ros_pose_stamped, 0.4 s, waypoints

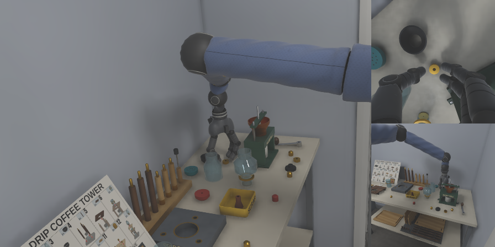R 548 -888 816, -1 0 -100, -86 -52 1, 34, tips 0 -29 177, 15 28 178, -15 27 178. Base. Camera 506 687 1620, 11 -92 -37, -99 -6 -13
pose: {position: {x: 0.5476, y: -0.8876, z: 0.8165}, orientation: {x: 0.871, y: -0.491, z: -0.003, w: 0.003}}
gripper: {position: 0.0340}
thumb: {thumb_x: 0.0000, thumb_y: -0.0291, thumb_z: 0.1767}
index: {index_x: 0.0152, index_y: 0.0277, index_z: 0.1782}
middle: {middle_x: -0.0152, middle_y: 0.0270, middle_z: 0.1778}
base: {forward: 0.0000, left: 0.0000, turn_left: 0.000}

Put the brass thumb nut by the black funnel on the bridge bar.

pose: {position: {x: 0.5469, y: -0.8869, z: 0.8017}, orientation: {x: 0.871, y: -0.491, z: -0.001, w: 0.004}}
gripper: {position: 0.0335}
thumb: {thumb_x: 0.0000, thumb_y: -0.0289, thumb_z: 0.1762}
index: {index_x: 0.0152, index_y: 0.0277, index_z: 0.1778}
middle: {middle_x: -0.0152, middle_y: 0.0279, middle_z: 0.1779}
